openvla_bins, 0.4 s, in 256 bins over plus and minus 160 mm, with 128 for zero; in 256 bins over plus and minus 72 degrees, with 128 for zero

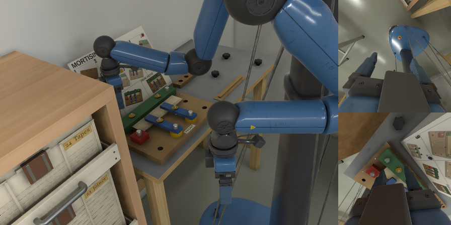R -190 -40 1212, 11 81 58, -34 -52 78, 52. L 146 191 862, 11 81 58, 6 -59 81, 94. Base. Camera 1596, -11 -81 -58

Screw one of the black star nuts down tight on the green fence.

56 154 140 126 111 116 142 128 128 128 128 128 128 255 128 128 128
